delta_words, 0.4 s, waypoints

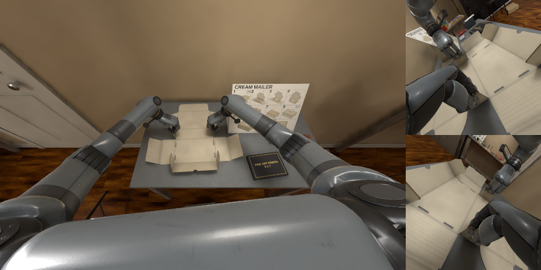R 69 680 460, 3 100 -6, -100 3 -5, 0, tips 16 40 123, 24 53 124, 6 53 124, -13 53 121. L -177 679 448, -2 100 -5, -100 -2 -6, 0, tips 16 -37 123, 24 -50 124, 6 -51 124, -13 -51 121. Base. Head -6 58. Camera 1523, 0 85 53, 100 0 0

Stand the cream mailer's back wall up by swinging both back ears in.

R left 1 down 4 near 6 tipaway 6t506536480i498479490m500491495r501493497 L right 1 down 3 near 6 tipaway 6 tipleft 1 open 1t506466482i498521489m500509495r501506497
